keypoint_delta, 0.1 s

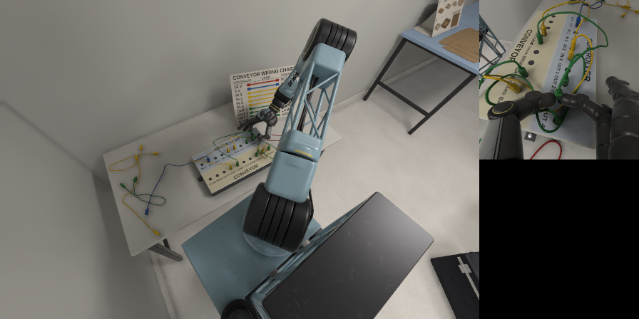R 80 895 711, -55 68 -49, -66 1 75, 6, tips 0 -17 157, 30 94 177, 0 12 160, -30 94 176. Base. Head -37 58. Camera 972, 0 85 53, 100 0 0

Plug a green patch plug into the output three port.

R500503500496501505505501495t500506497i500500500m500489494r500500500 B500500500
